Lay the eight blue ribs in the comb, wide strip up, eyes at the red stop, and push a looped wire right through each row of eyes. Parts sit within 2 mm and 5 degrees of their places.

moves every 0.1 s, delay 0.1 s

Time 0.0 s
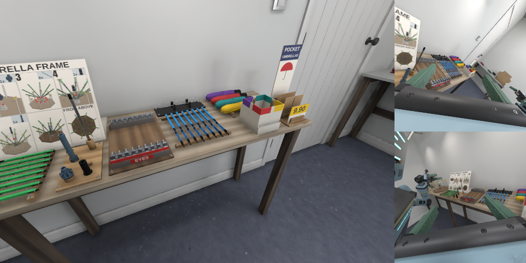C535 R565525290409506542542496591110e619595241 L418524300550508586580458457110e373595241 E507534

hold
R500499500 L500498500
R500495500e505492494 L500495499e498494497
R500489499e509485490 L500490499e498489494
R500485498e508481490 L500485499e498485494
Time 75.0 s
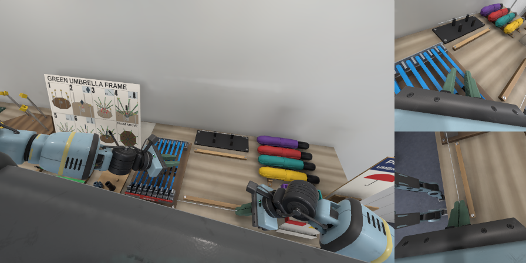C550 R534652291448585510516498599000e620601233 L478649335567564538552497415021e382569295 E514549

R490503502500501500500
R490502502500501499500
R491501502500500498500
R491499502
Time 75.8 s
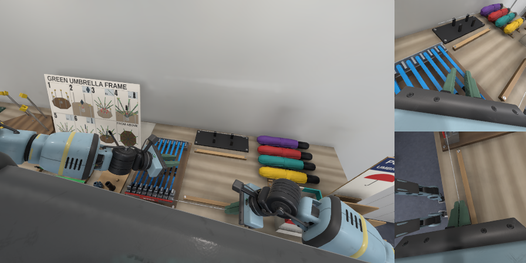C550 R526653292449586511517498598000e613606237 L478649335567564538552497415021e382569295 E514549

R481499503
R480499503500500500500
R480499503
R481499503
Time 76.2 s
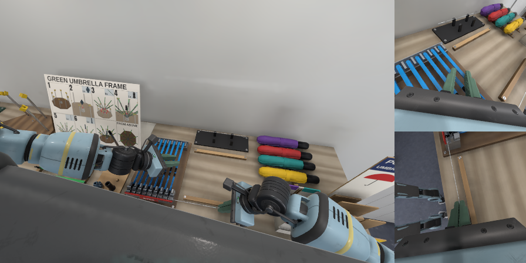C550 R520653293450586511517498598000e609608240 L478649335567564538552497415021e382569295 E514549

R484499502
R489499502
R494500501
hold
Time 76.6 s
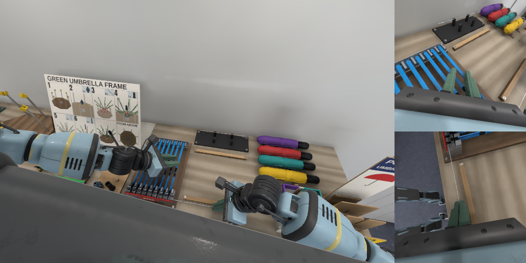C550 R515653294451586511517498598000e605609243 L478649335567564538552497415021e382569295 E514549

hold
hold
R489499502
R482498503
R478498504500500500500
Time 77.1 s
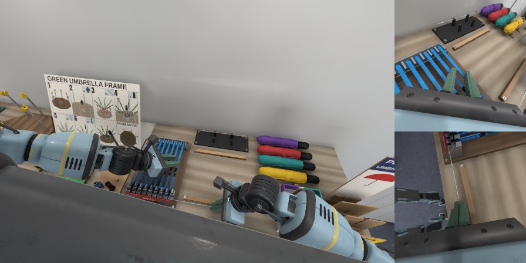C550 R514653294450586511517498598000e604610243 L478649335567564538552497415021e382569296 E514549

R477498504
R476498504
R475498504
R476498504
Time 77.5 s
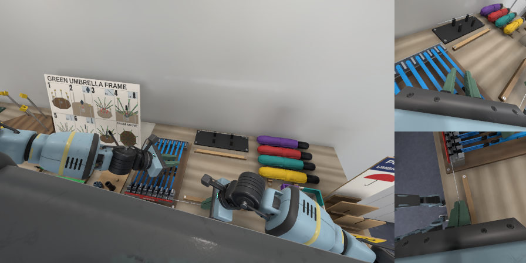C550 R505653295452587510517498598000e597612247 L478649335567564538552497415021e382569296 E514549

R475498504
R475498504
R475498504
R476498504
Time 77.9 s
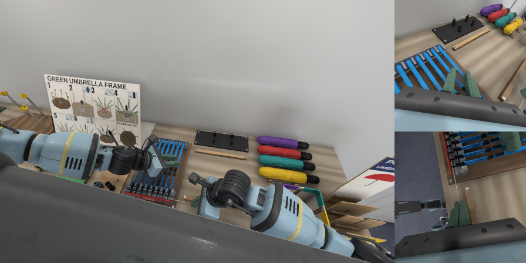C550 R496653297452587510517498598000e589613251 L478649335567564538552497415021e382569295 E514549

R476498504
R477498504
R478498503
R480499503
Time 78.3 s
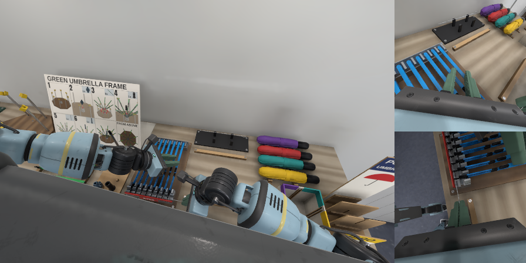C550 R488653298452587510517498598000e582614254 L478649335567564538552497415021e382569296 E514549

R482499503
R488498502
hold
R495498500
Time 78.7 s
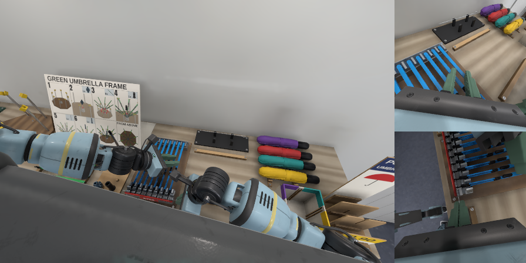C550 R484653299452587511517498598000e577614255 L478649335567564538552497415021e382569295 E514549

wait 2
R494499501
R493500502
R493500502500500503500
R493500502
